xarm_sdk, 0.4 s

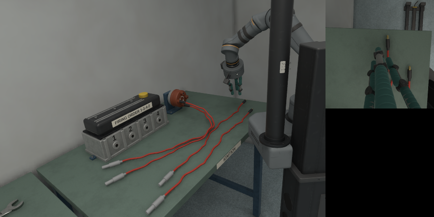R 532 138 86, 42 -18 -89, 4 -97 22, 30. Base. Camera -711 444 544, 92 8 -38, 4 -99 -13
arm.set_servo_cartesian([532.2, 138.1, 85.7, 165.9, -23.4, 8.3])
arm.set_gripper_position(200)
base.move(0.0, 0.0, 0.0)

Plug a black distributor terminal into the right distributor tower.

arm.set_servo_cartesian([543.0, 101.3, 65.4, 164.7, -25.5, -1.6])
